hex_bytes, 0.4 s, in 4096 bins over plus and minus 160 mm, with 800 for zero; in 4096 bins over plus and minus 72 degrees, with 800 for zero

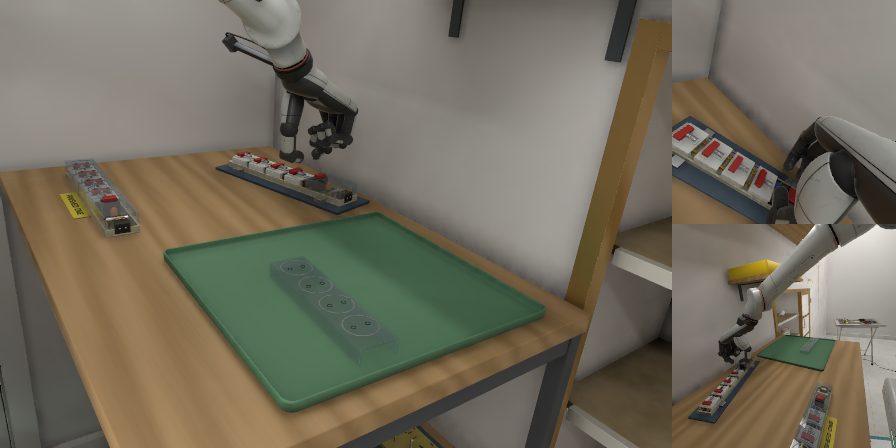R -30 303 1024, -3 100 3, 66 0 75, 13, tips 24 42 155, 24 91 157, 9 62 105, -14 57 94, -30 56 85. Camera 365, 3 38 92, 100 -8 0

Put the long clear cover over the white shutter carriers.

85D8037E5800800800EFA8018318008087D1802800800800800800800800800800
